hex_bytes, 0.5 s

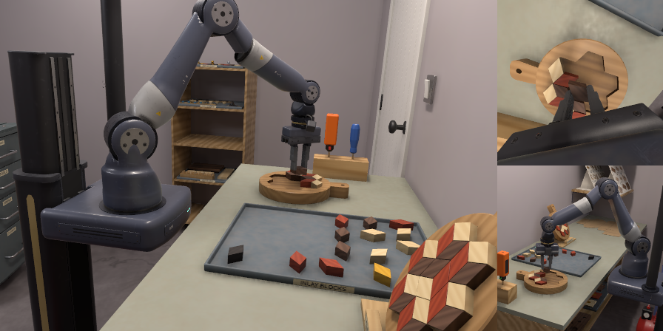R 166 311 1144, 0 100 0, -90 0 -44, 28. Base. Camera 404, 1 27 96, 100 -4 0

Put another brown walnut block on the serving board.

6ED76585980880590AFF4800800800
